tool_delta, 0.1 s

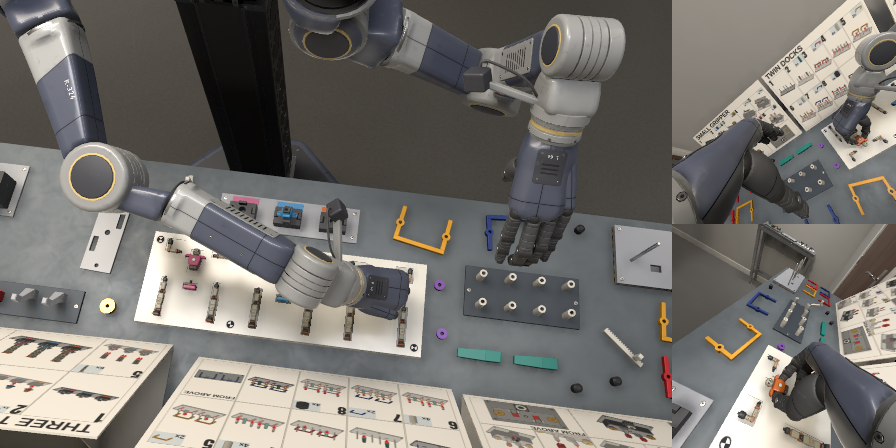R 99 962 258, 2 98 21, 99 0 -12, 7, tips 15 31 124, 16 60 126, 7 44 65, -10 41 57, -21 41 52. L 245 725 290, 0 100 0, 12 0 99, 96, tips 15 12 123, 21 -106 124, 4 -106 125, -13 -107 122, -28 -104 102. Base. Camera 1006, 2 93 36, 100 -2 0

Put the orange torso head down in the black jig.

R503500488500500500493t502516495i503484494m500500498r500500500l500500500 L500500500500500500500 B500500500
